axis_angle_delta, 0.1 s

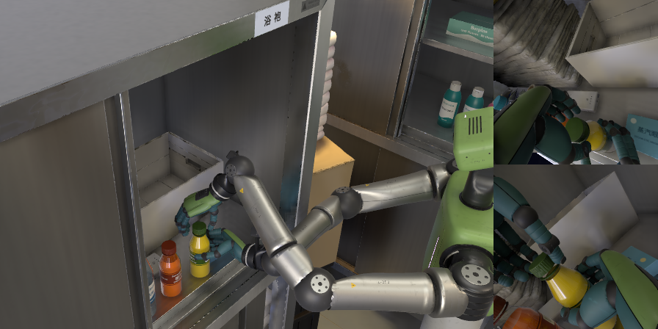R 719 185 1123, 88 41 -24, 42 -91 0, 44, tips 14 15 124, 21 73 125, 4 75 126, -12 76 122, -28 71 109. L 718 180 1198, 0 -1 -100, -96 -29 1, 46, tips 15 -16 124, 21 -77 126, 4 -77 125, -12 -78 121, -28 -79 109. Camera 312 1168 2151, 22 -79 -58, -95 -30 3

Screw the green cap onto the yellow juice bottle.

right position: 0.0 0.0 0.0; rotation: 0.53 -0.72 0.45 0.1; gripper: 2.9; thumb: 0.0 3.5 -1.0; index: -0.1 -1.9 -0.5; middle: 0.0 -1.0 -0.2; ring: 0.0 -0.5 -0.1; little: 0.0 -0.2 0.0
left position: 0.2 0.1 -0.1; rotation: 0.00 0.00 1.00 24.0; gripper: 4.6; thumb: 0.0 0.0 0.0; ring: 0.0 0.0 0.0; little: 0.0 0.0 0.0
